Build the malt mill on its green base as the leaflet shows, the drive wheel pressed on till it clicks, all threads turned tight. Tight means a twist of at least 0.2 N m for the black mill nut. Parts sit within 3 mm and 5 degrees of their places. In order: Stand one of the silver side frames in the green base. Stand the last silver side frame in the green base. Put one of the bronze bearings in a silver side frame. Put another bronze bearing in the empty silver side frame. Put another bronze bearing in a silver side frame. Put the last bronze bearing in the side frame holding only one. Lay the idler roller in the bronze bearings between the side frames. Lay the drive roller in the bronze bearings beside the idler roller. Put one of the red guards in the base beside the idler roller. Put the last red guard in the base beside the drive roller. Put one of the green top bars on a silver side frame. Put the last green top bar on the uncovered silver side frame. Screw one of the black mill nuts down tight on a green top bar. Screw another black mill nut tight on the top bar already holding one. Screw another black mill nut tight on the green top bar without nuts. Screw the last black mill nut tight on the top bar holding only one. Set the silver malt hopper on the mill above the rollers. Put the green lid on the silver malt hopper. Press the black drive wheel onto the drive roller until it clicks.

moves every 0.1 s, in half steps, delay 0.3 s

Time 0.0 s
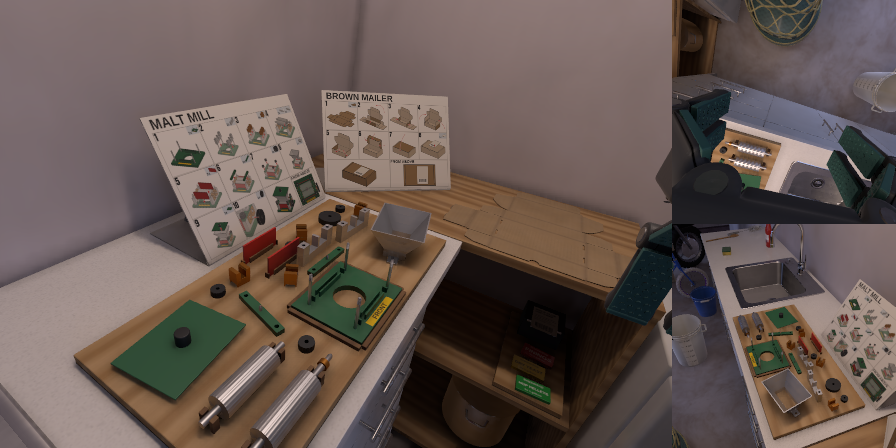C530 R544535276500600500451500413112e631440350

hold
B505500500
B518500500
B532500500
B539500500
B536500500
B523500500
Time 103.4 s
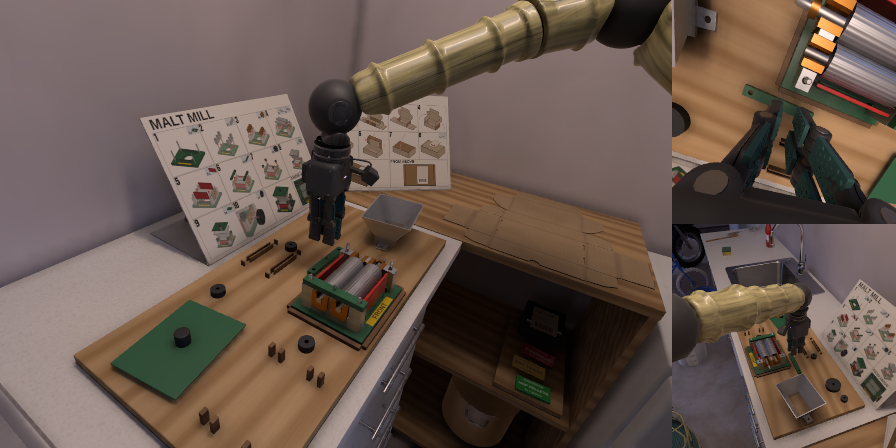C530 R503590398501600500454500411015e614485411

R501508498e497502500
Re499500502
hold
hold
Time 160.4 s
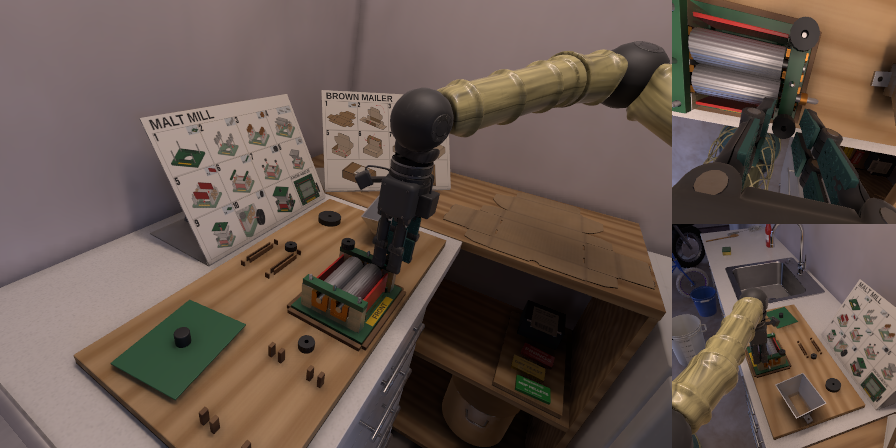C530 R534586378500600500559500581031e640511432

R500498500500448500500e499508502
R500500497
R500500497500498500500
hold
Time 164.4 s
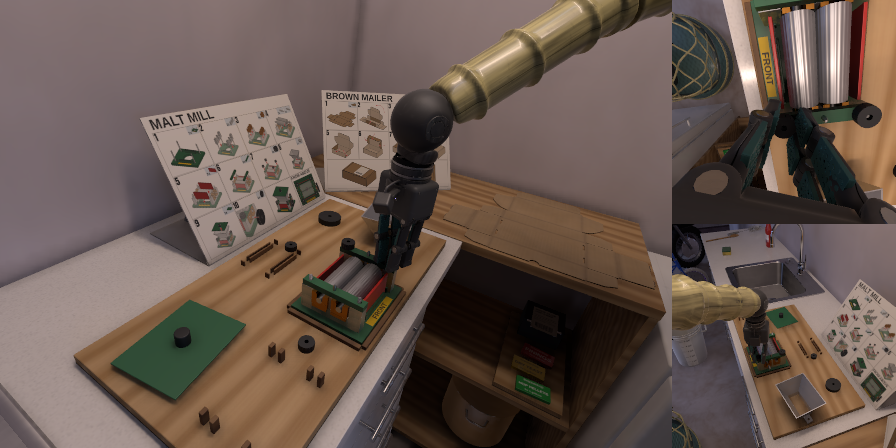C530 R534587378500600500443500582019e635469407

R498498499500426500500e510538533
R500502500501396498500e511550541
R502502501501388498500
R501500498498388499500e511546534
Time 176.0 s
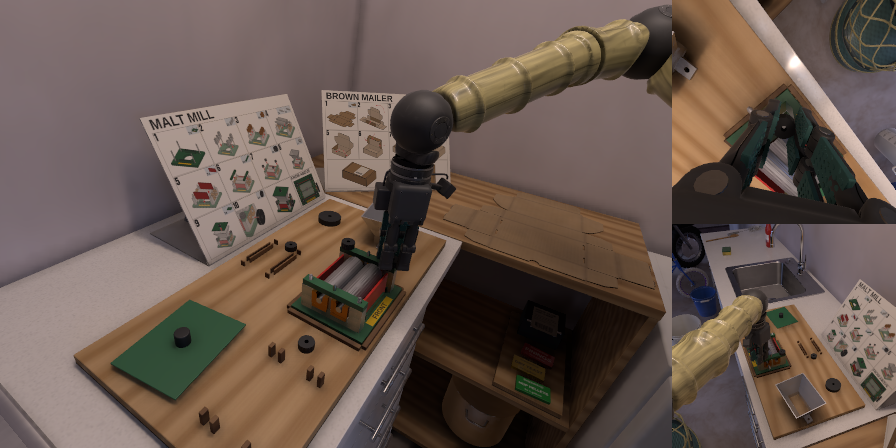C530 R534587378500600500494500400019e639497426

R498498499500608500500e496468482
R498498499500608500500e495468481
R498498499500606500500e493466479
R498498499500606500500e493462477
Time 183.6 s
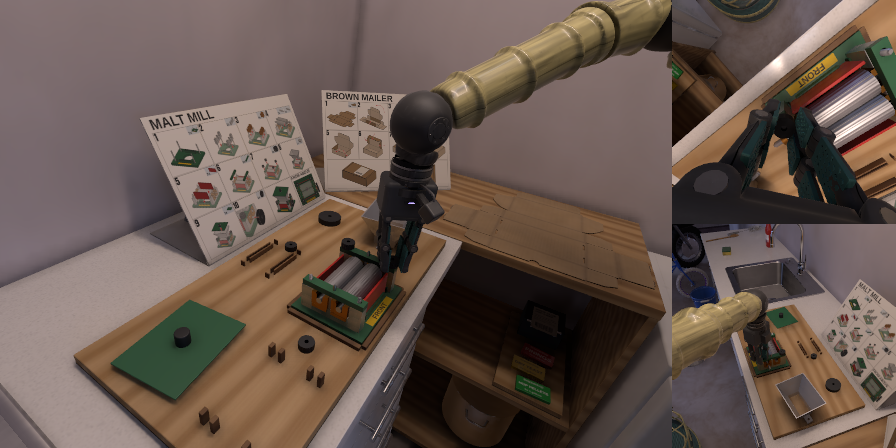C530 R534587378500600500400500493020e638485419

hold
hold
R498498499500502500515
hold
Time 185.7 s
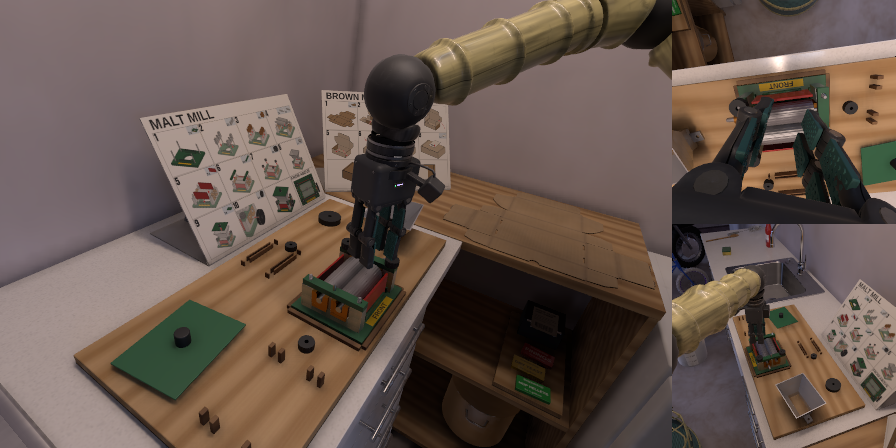C530 R522576366501600500423501436036e626486416

R468512470500408500500e460530499
R469510468500408500500e458530498
R467510467498406499500e458530495
R467512467499406502500e459530494
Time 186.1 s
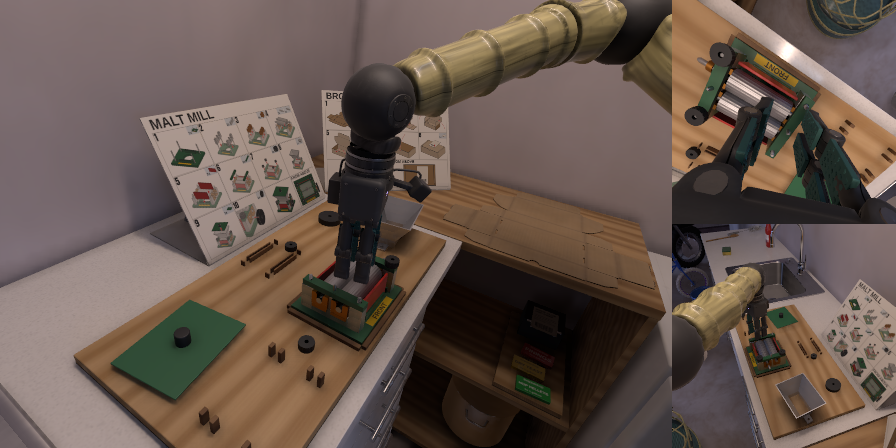C530 R515579359500600500482500402036e617493416

R469516468499408502500e461532495
R469518468500408500500e459534494
R469530471500408500500e458538492
R471544472500414500500e459542494
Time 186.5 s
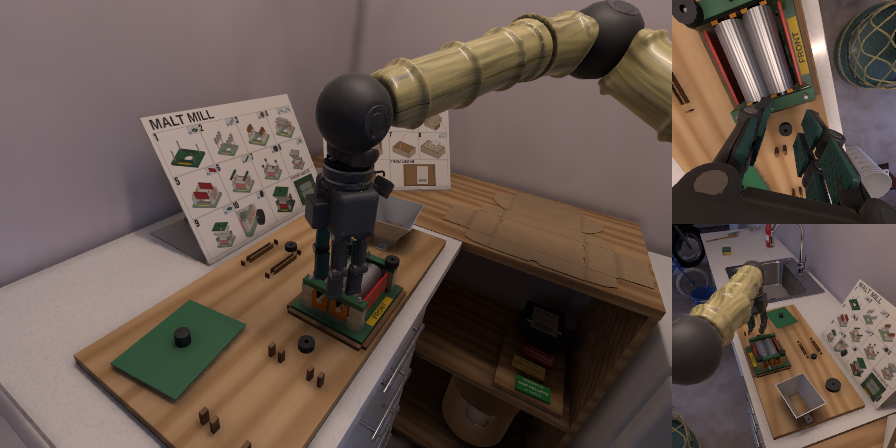C530 R508581353501600500549500413036e608499415

R477552477499436502500
R485552486499460502500
R495542493500478500500
R500528497
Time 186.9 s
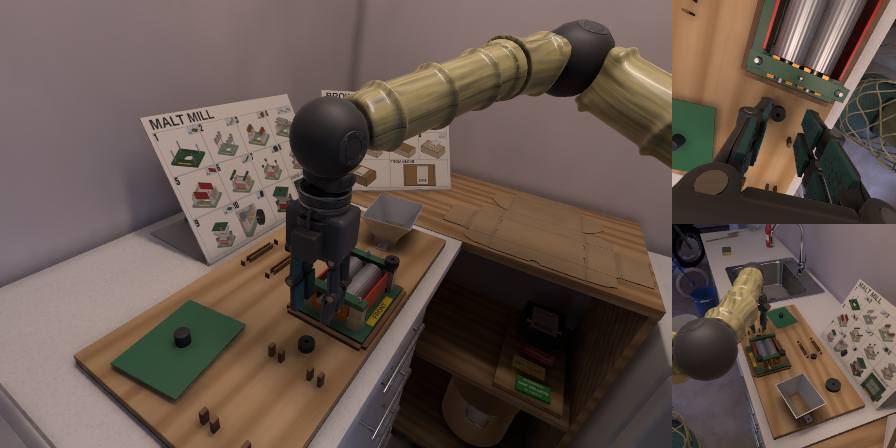C530 R501588346501600500593499462036e598507413

R498514499
R500506500
hold
hold
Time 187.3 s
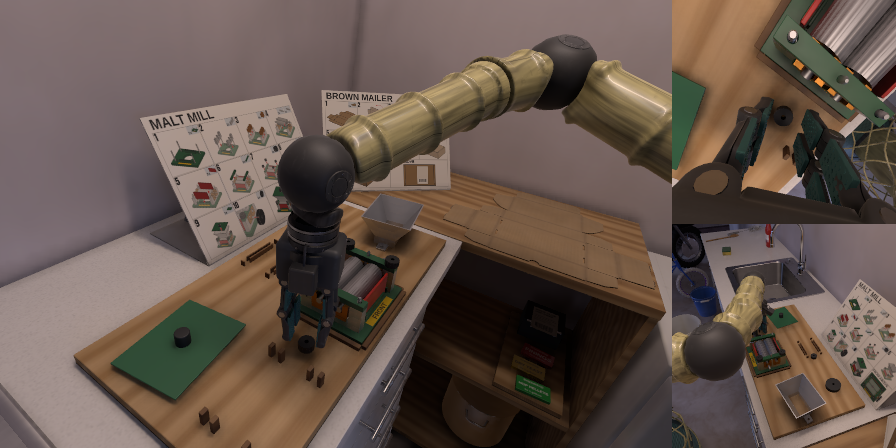C530 R500597344501600500598499481036e595512413

hold
R500514497e499514504
R498528496499498502500
R500530497
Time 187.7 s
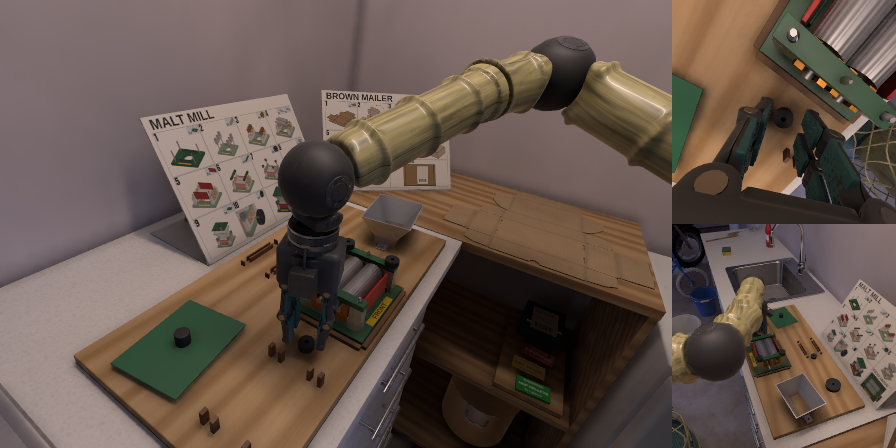C530 R500598344501600500598499481036e594512413

R500520500
R501510498
R500504500
R500502500
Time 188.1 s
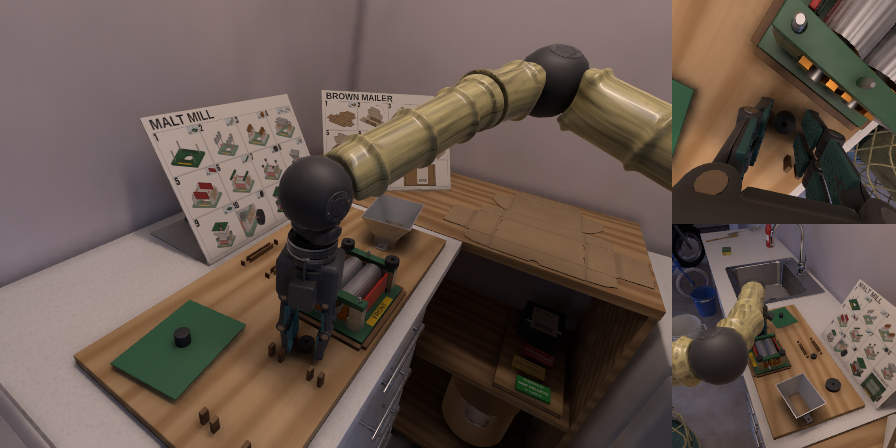C530 R499603344500600499598500482036e594515413

hold
hold
hold
R498500499500500500464
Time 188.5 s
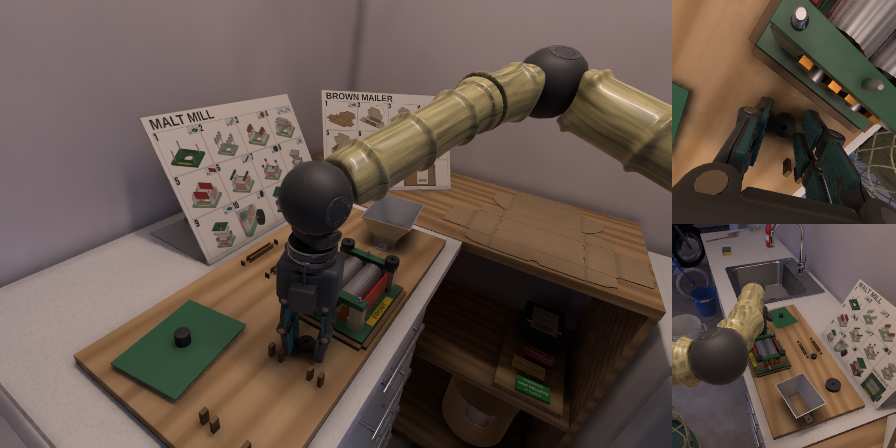C530 R499604344500600499598500482036e594515413

hold
hold
hold
R500486500
R502464501500498500500e507486501
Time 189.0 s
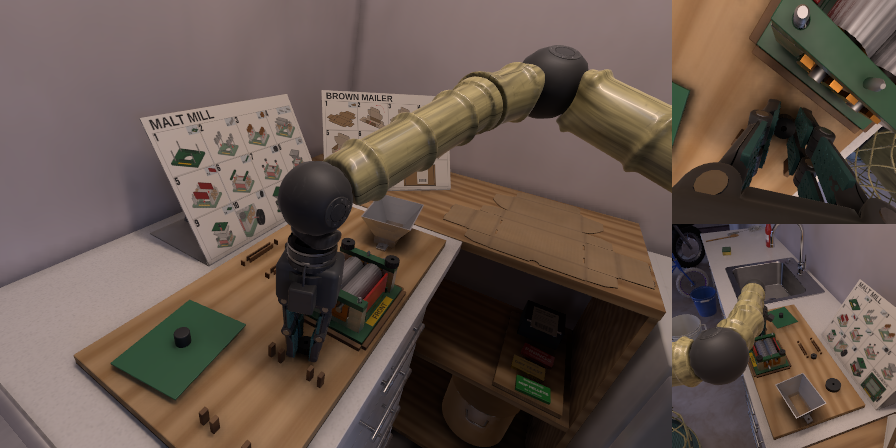C530 R499604344500600499598500482020e593515413

R501440506500480500500e515482504
R500424516500450500500e521480506
R500428526500426500500e523488510
R501444531500414500500e520502513
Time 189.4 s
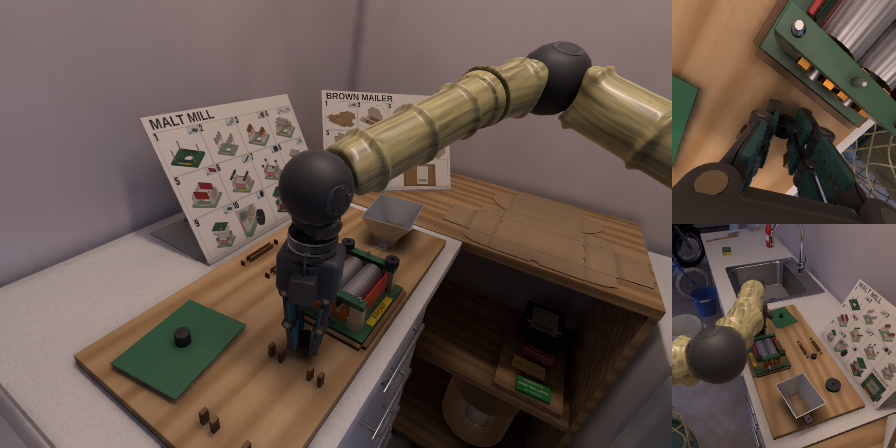C530 R499599344500600499599500484019e594514413

R500462533501408498500e517508514
R500474533501406498500e513514513
R500478533500406500500e515516514
R500482533500406500500e515516514
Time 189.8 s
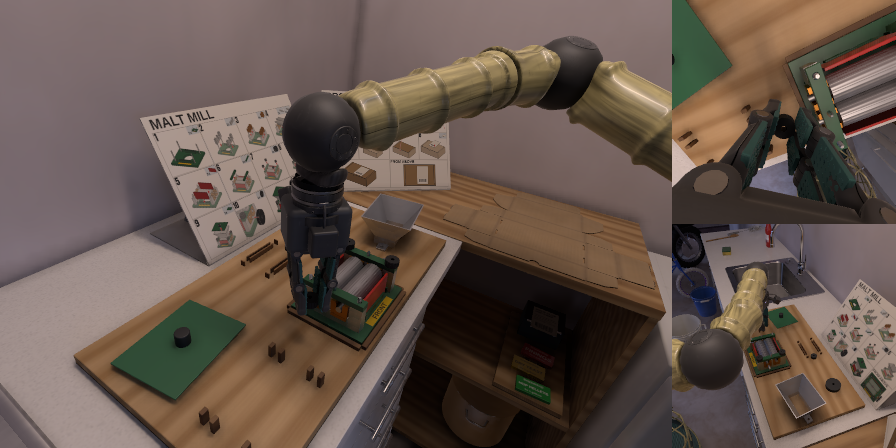C530 R499585350500600499592500539019e599512416

R500484533500406500500e513516513
R498488532500408500500e511516511
R501494528500416500500e511518511
R502504524500428500500e511518511
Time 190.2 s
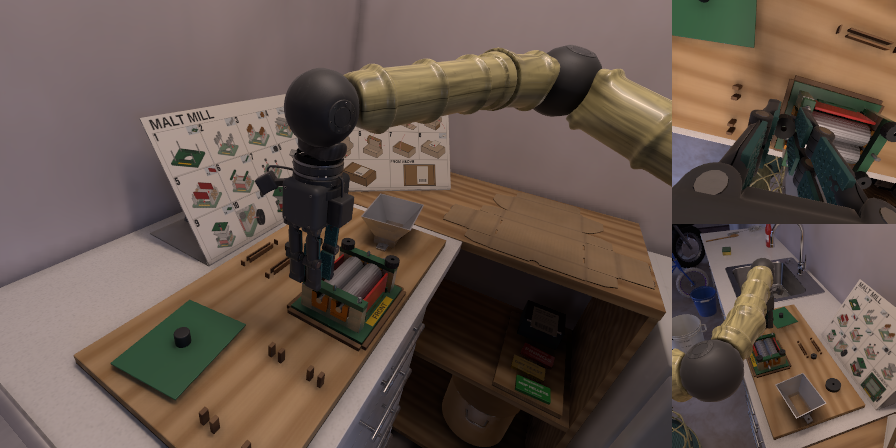C530 R499580357501600500546500589019e602515419

R501514518500448500500e504520508
R497520510500468500500
R498520503502484501500
R500512500502494501500
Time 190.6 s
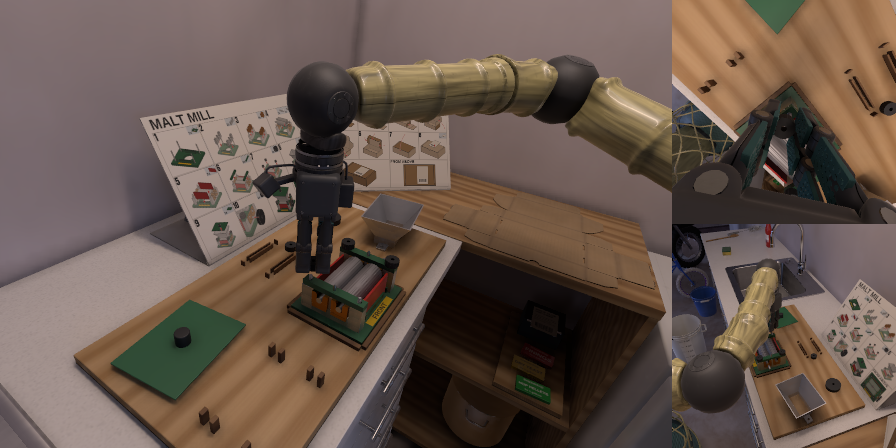C530 R499580363501600500489500599019e604519421

R503504500
hold
hold
R498500499
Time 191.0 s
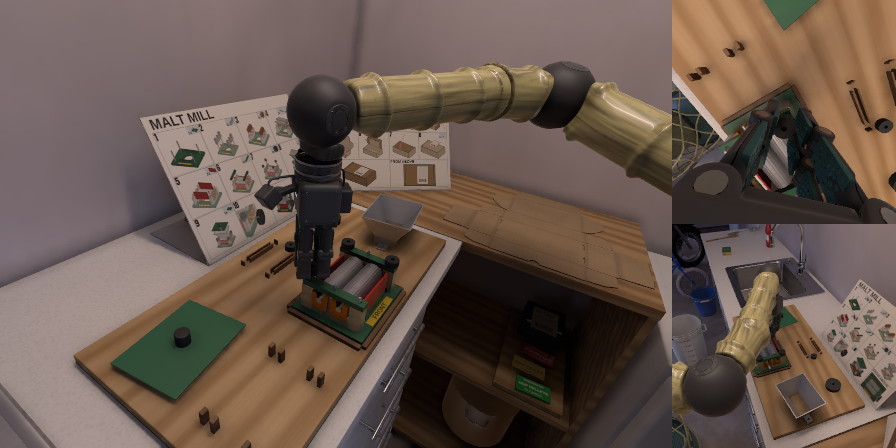C530 R499583364500600500479500598019e604521422

hold
hold
R498504499
R497510500
R498512499
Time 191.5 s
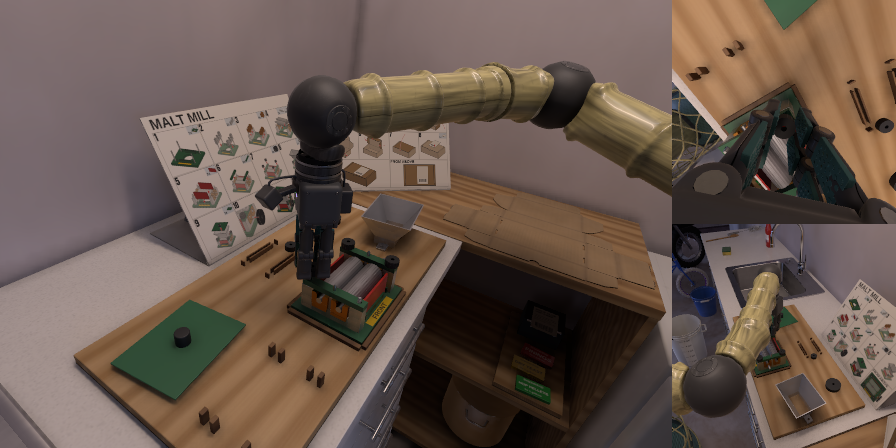C530 R499584364500600500479500598019e605521422

R500512500500506500500
R500506500500542500500e500500500
R500502500500580500500
R500502500500598500500e502484497
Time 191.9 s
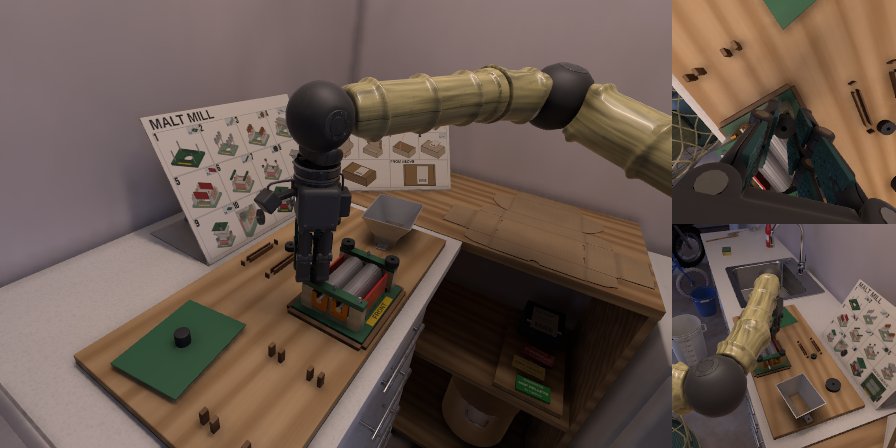C530 R499585364500600500479500598019e604522422

R501502498500602500500e502484497
R500502497500604500500e501484496
R500502497500604500500e499484494
R500500497500606500500e499484494
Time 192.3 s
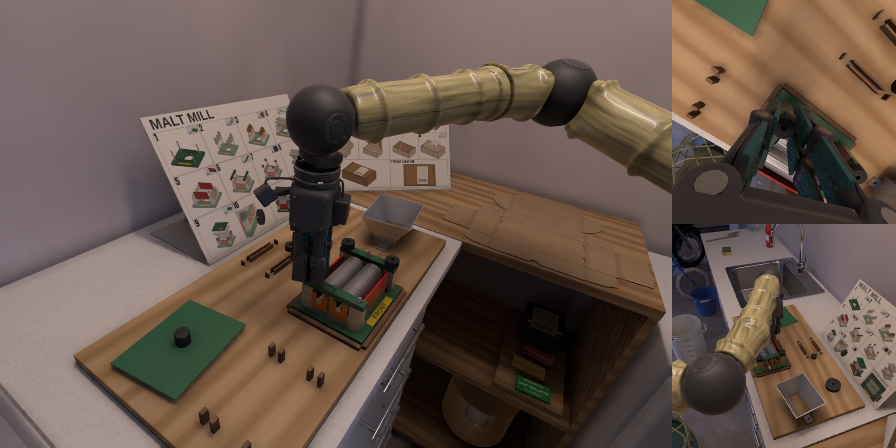C530 R499586364500600500518500598019e604520421

R500500497500608500500
R500500497500608500500e501476493
R500500497500608500500e498482493
R500500497500606500500
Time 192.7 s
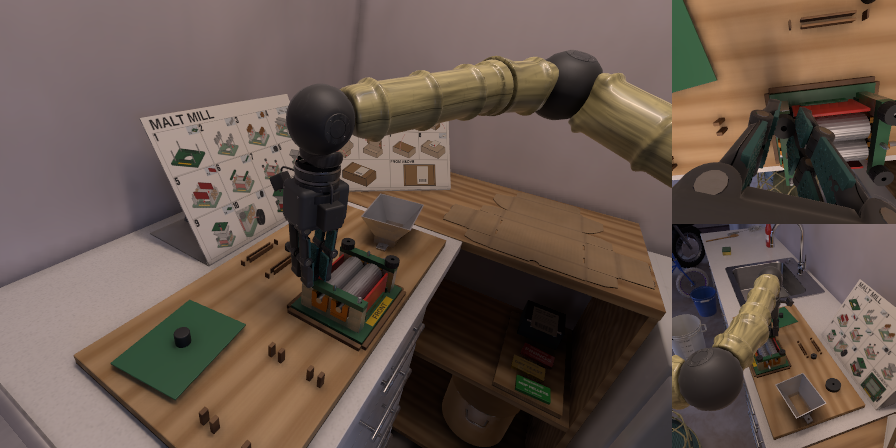C530 R499586364500600500587500550019e605516420

R500500497500606500500e497478490
R498500499501608498500e497480490
R497500498500608500500
R497500498500606500500e499474489
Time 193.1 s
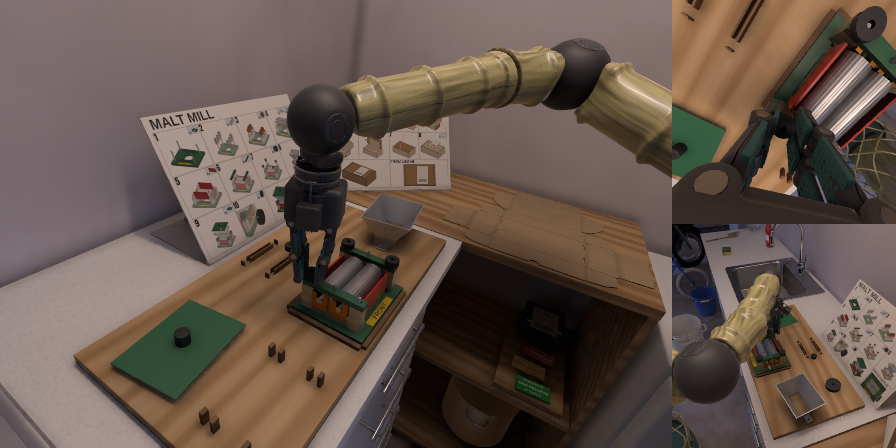C530 R499586364500600500596500473019e605511419

R497500498500608500500e499474489
R497500498500608500500e499474489
R497500498502608501500e497474488
R497500498502606501500
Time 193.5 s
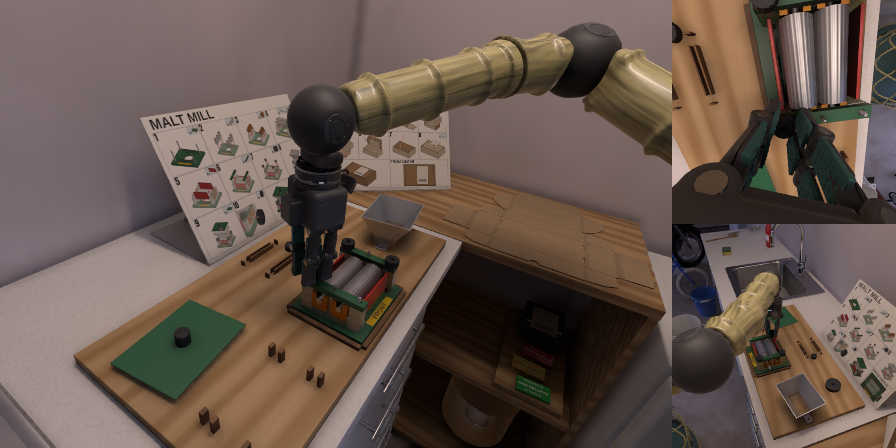C530 R499586364501600500548500412019e605506417

R497500498500606500500e496468482
R498500499500608500500e496470482
R498500499500608500500e498468480
R498500499500606500500e494466478
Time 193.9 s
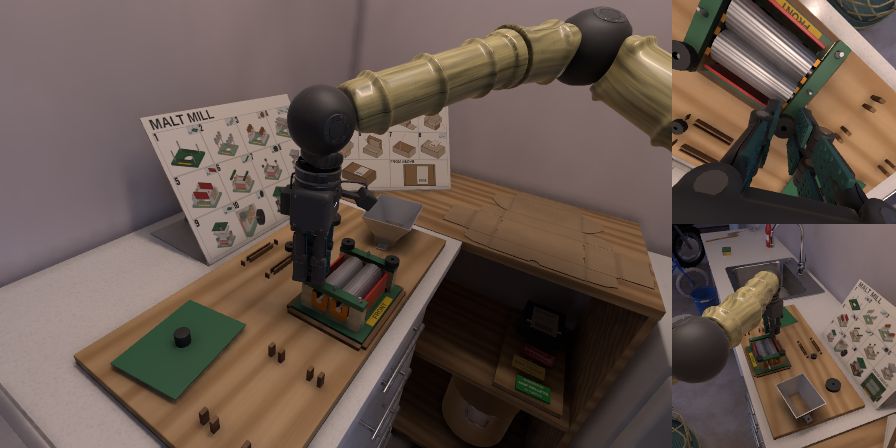C530 R499586364500600500471500404019e605500414

R497500498501606498500e497464478
R498500499501608498500e494464475
R498500499500610500500
R498500499500610500500e495458468
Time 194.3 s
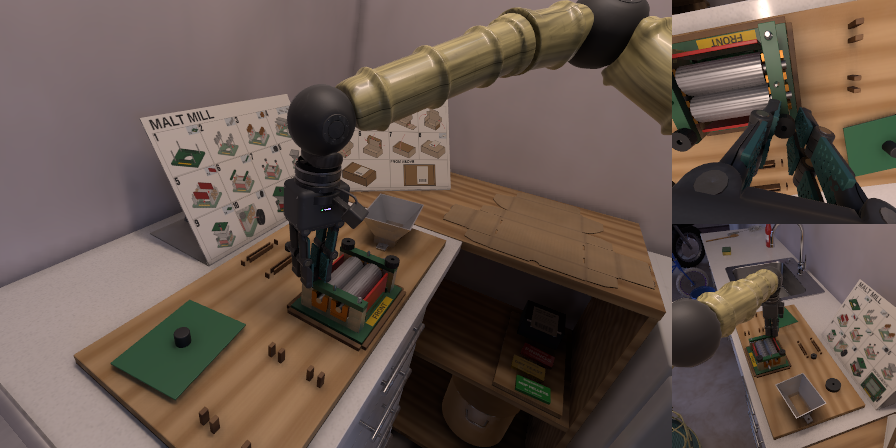C530 R499586364500600500411500454019e605493410

R498500499501612498500e492460465
R498500499501612498500
R498500499501582498500
R498500499501540498500
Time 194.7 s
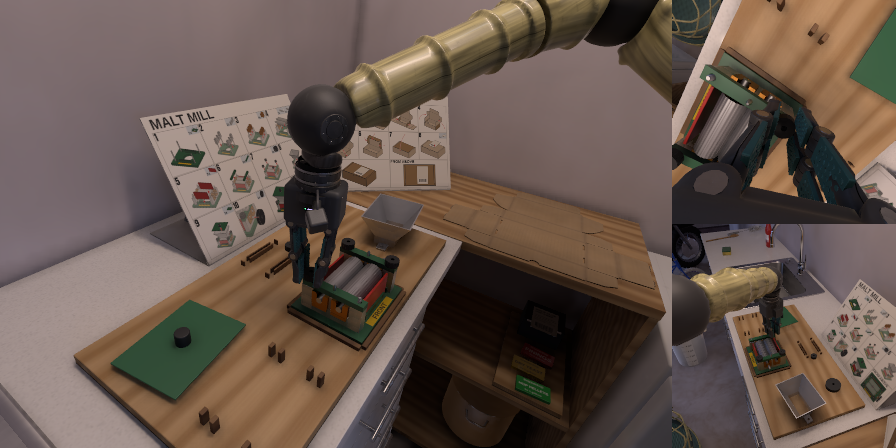C530 R499586364500600500403500522019e604484404

hold
R498500499500500500500
R498500499500498500512
R498500499500470500500
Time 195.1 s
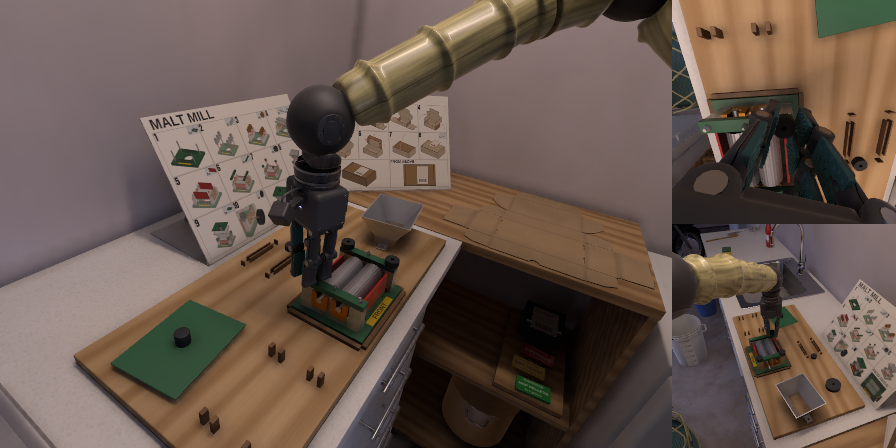C530 R499587364501600500438500579019e602477397

R498500499500424500500
R500500500500396500500e507540536
R502500501500388500500e508548542
R502500501500390500500
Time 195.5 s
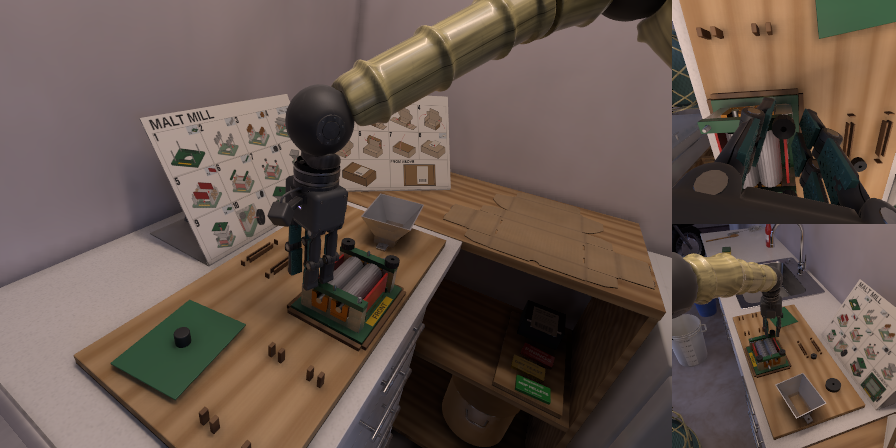C530 R499587364501600500433500575031e602477398

R501500498500392500500e504542531
R500500497500392500500
R500500500500392500500e500542526
R500500500500394500500
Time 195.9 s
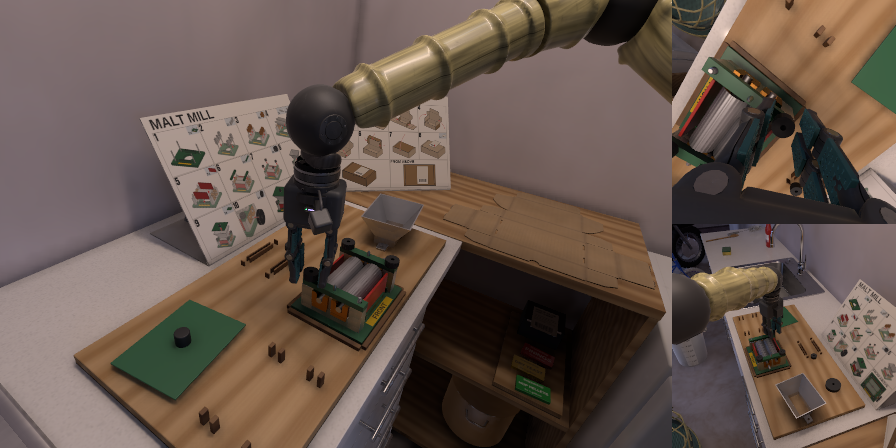C530 R499586365500600500400500505031e604486405

R501500498498394499500e501538521
R500500497500394500500
R498502499500392500500e501536518
R500500500500392500500
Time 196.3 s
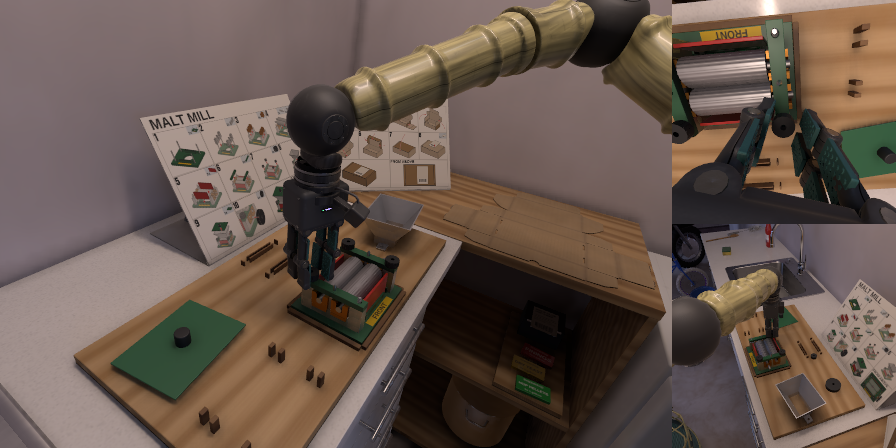C530 R499586364500600500421500439031e604494411

R500500500500392500500e502532517
R500498500500394500500e500532516
R501500498500394500500
R500500500500394500500e499530512
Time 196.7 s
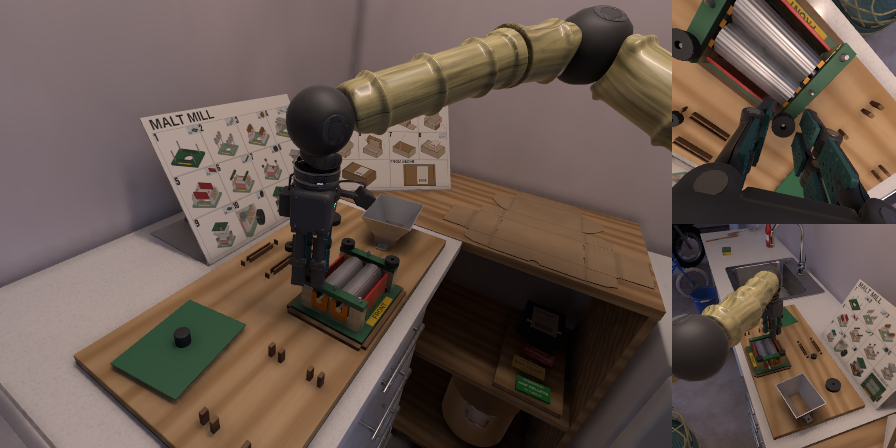C530 R499587364500600500498500400031e605501414

R500500497500394500500
R500502500500392500500e498526509
R500500500500392500500e498526509
R500500500500394500500
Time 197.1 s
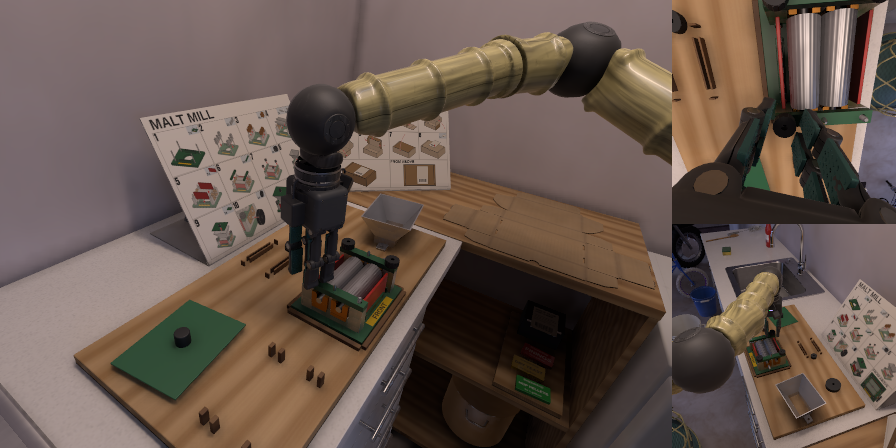C530 R499586364500600500570500428031e605507417

R500500500500394500500e499522507
R500500497500392500500e497528508
R501500498500392500500
R500500500500392500500e498522506
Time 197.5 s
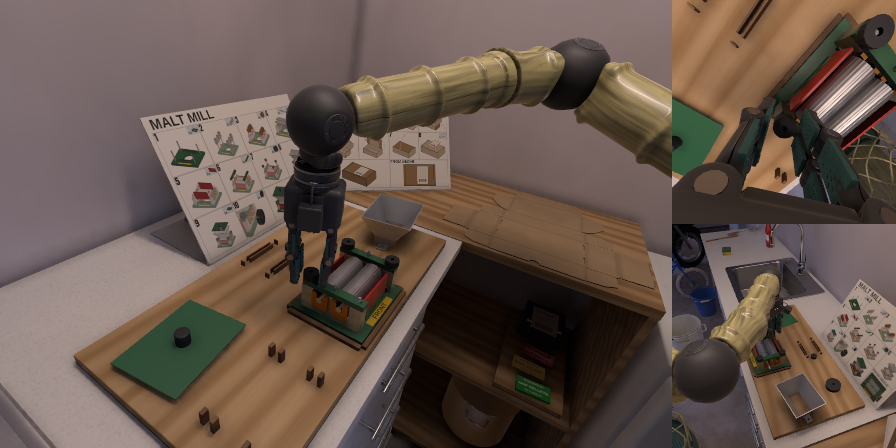C530 R499586364500600500600500499031e605512419

R498498499500394500500
R500500497500396500500e499518504
R501500498500398500500e499518504
R500500500500398500500e499518504
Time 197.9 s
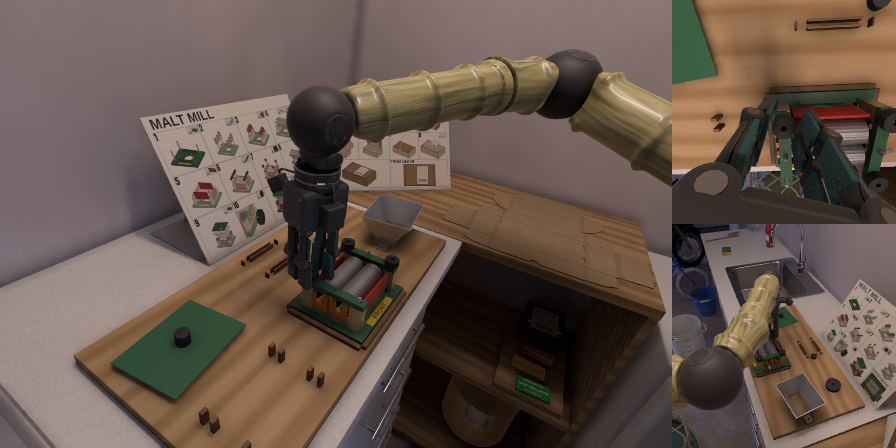C530 R499586364500600500570500571031e605517421

R500500500500410500500
R501500498500448500500e500510503
R501500498
hold
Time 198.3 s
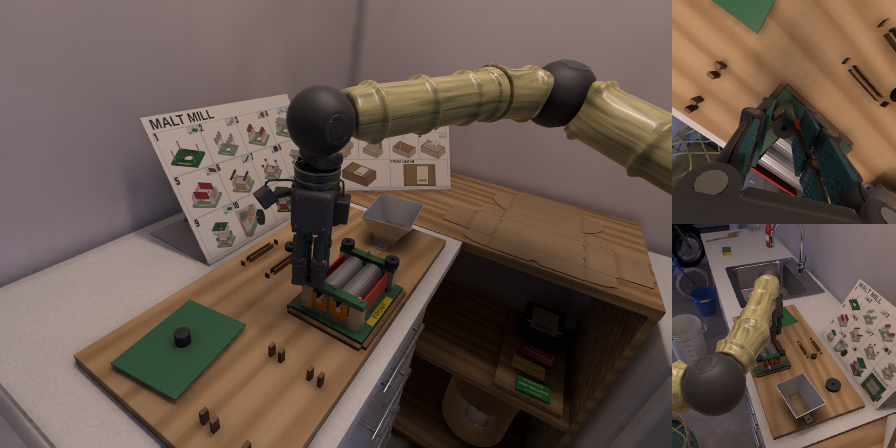C530 R499586364500600500511500599031e604521422

hold
hold
R498498499500542500468
R498500499500584500500e498488496
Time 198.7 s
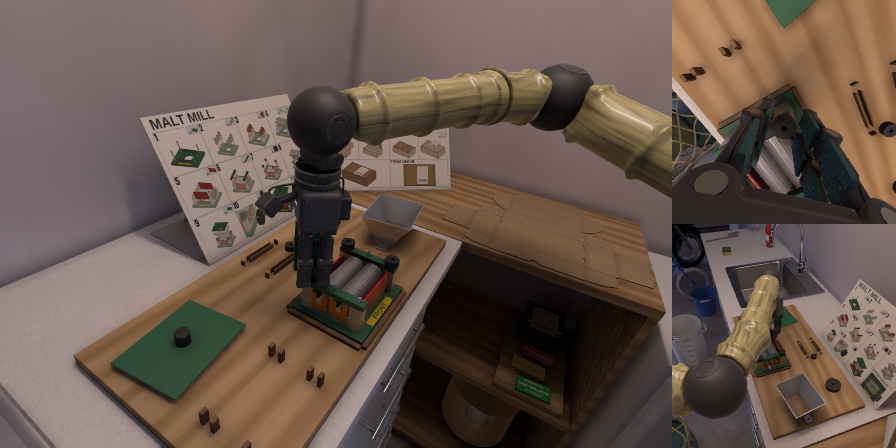C530 R499587364500600500478500598031e604522422

R500498500500602500500
R501500498500602500500e502484497
R500500497500602500500e501484496
R500500497500606500500e499484494
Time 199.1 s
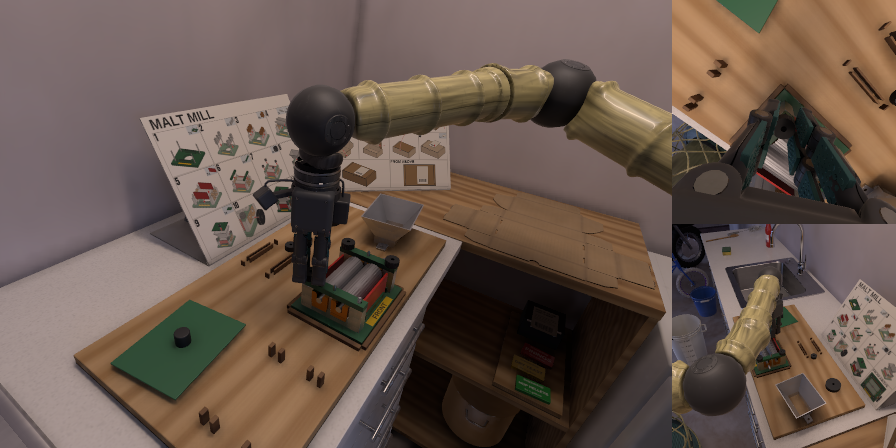C530 R499586364500600500518500598020e604521422

R500500497500608500500
R500500497500608500500e499482494
R500500497500608500500
R498500499500606500500e501478493
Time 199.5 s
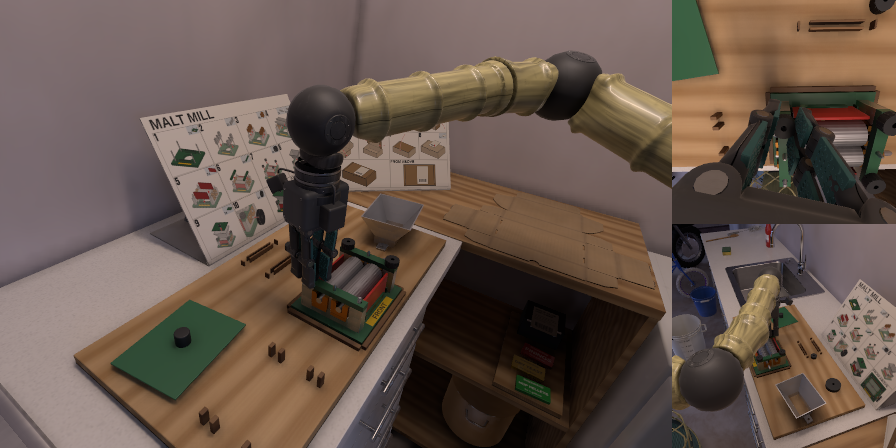C530 R499586364500600500581500558019e605517421

R498500499500608500500e499480492
R498500499500608500500
R498500499500608500500e497476490
R498500499500606500500
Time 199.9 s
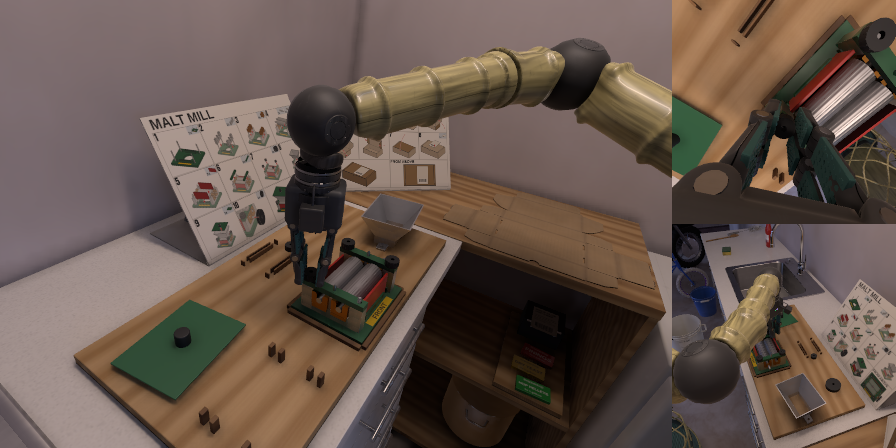C530 R499587364500600500599500483019e605512419

R497500498500608500500e497474488
R497500498501608498500e497478488
R497500498500606500500
R497500498500606500500e498470486
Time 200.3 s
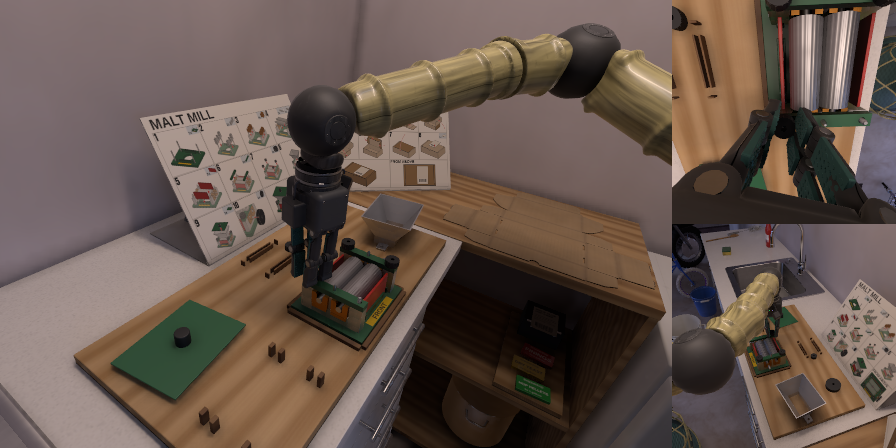C530 R499587364500600500556500417019e605507417

R498500499500608500500e498472486
R498500499502608501500e495472483
R498500499502608501500
R498500499500606500500e496466479
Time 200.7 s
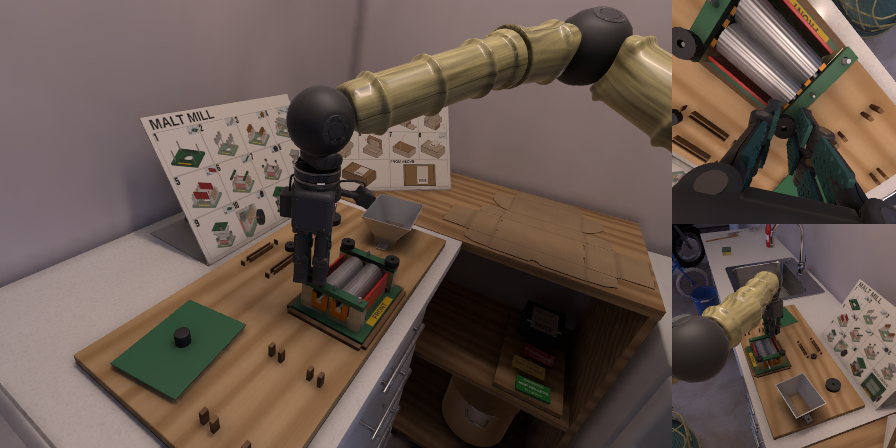C530 R499587364501600500481500402019e605501414

R498500499500606500500e496468479
R498500499500608500500e496466476
R498500499501608498500e494462472
R498500499501608498500e492462471
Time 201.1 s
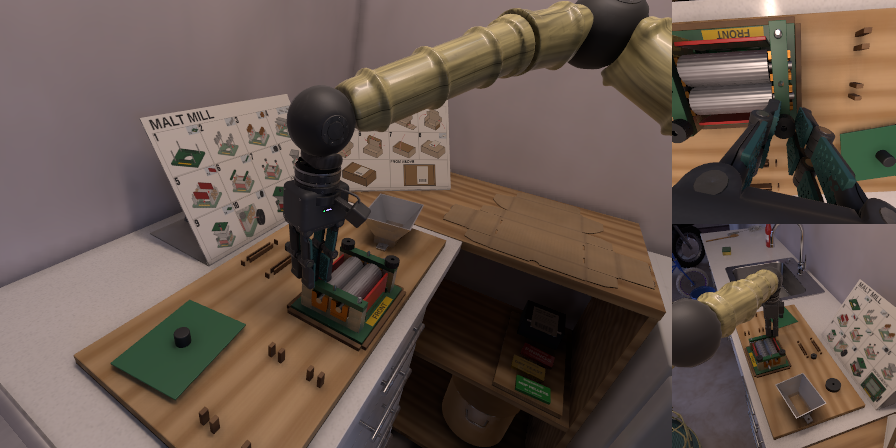C530 R499587364500600500422500437019e604494411

R498500499501610498500e492458468
R498500499501612498500e491456463
R498500499501612498500
R498498499501584498500
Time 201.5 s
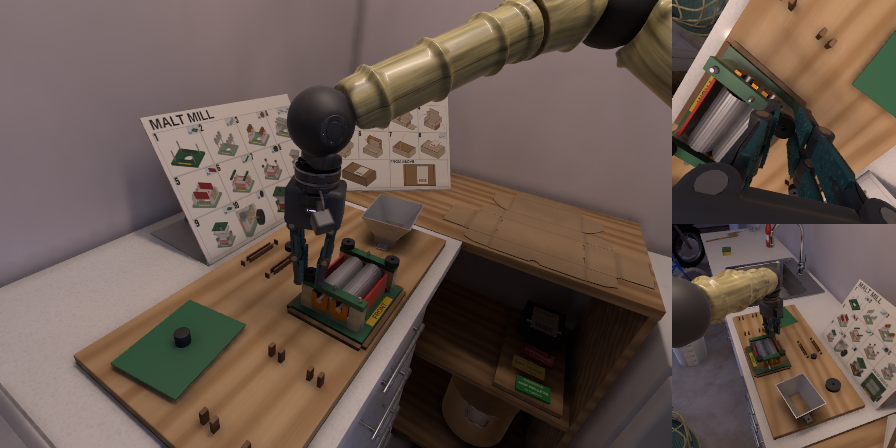C530 R499587364500600500402500522019e604486405

R498498499501540498500
hold
hold
R498498499500452500512
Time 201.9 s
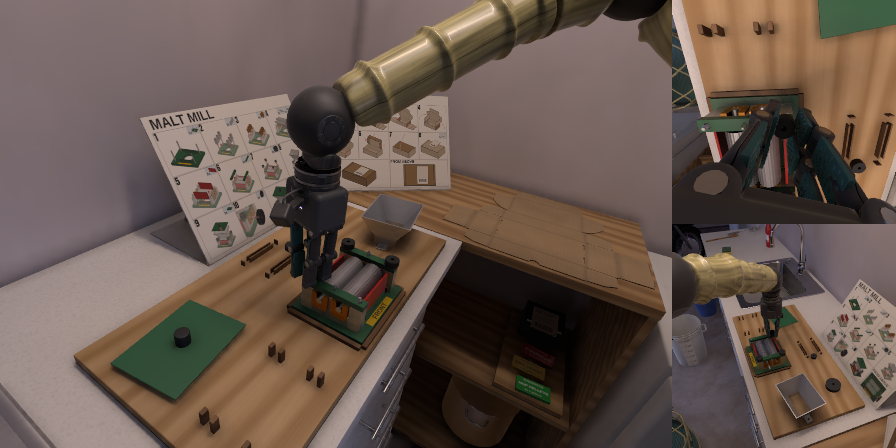C530 R499587364500600500436500577019e602477397

R498498499500406500500e507534533
R498498499500386500500e508546542
R500502500500386500500
R500502500500390500500e506544535
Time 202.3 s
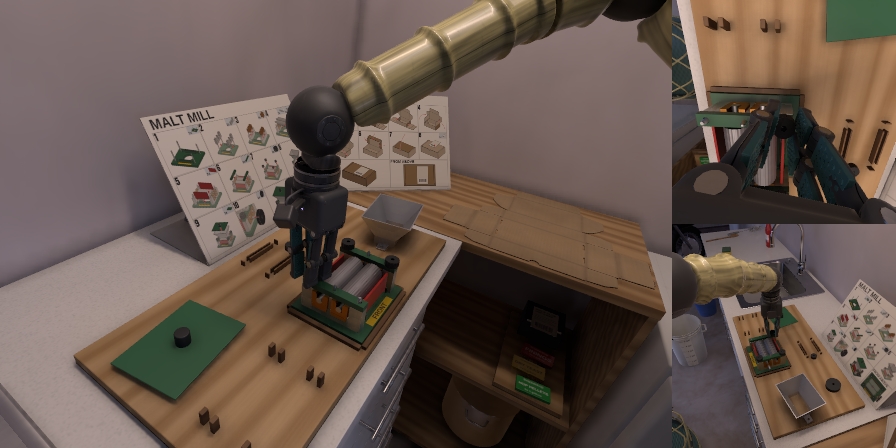C530 R499587364501600500423500564023e602477397

R501500498500392500500
R500500500498392499500e504544531
R500500500498392499500
R500502500500394500500e502540524
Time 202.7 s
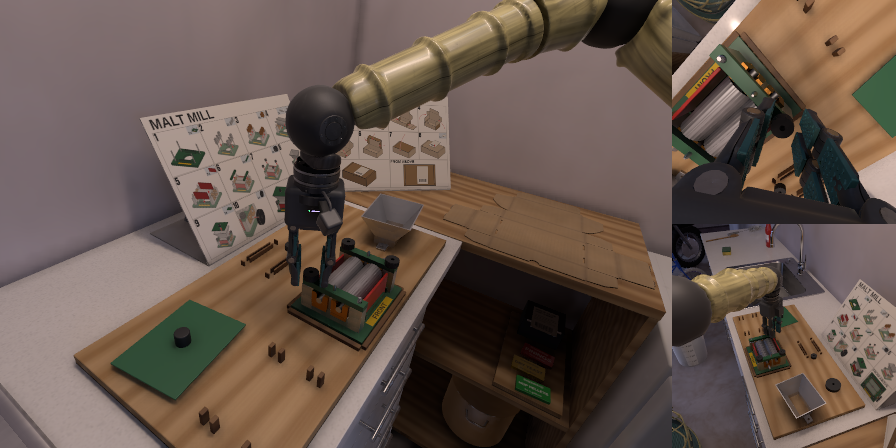C530 R499587364500600500401500487031e603486405

R500500497500394500500
R501500498500392500500e502534520
R500500500500392500500e502536520
R500500500500394500500
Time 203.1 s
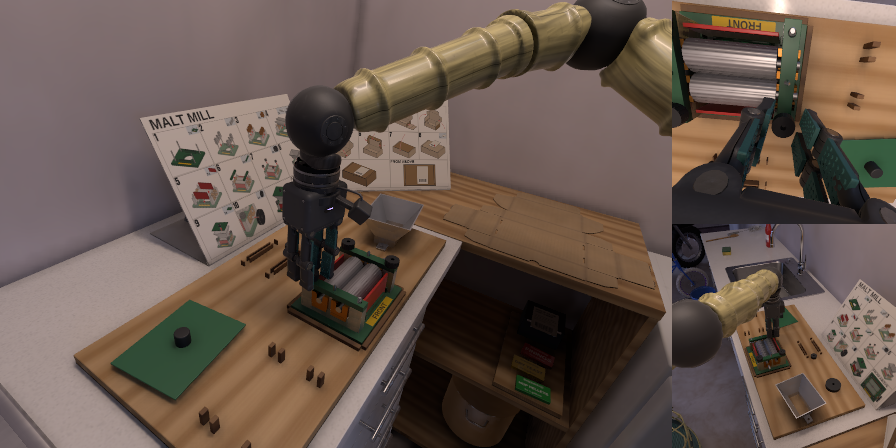C530 R499587364501600500440500420031e604494411

R500500500500394500500e502530514
R500500497500392500500
R501502498500394500500e499534514
R500498500500394500500
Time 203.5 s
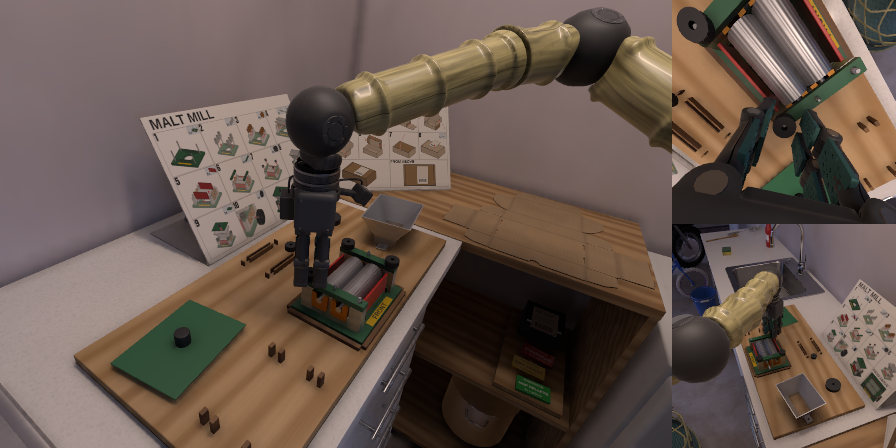C530 R499587364501600500505500400031e605501414

R500500500498394499500e499530512
R498498499500392500500
R500502497500392500500e501522508
R501500498500394500500e501524508
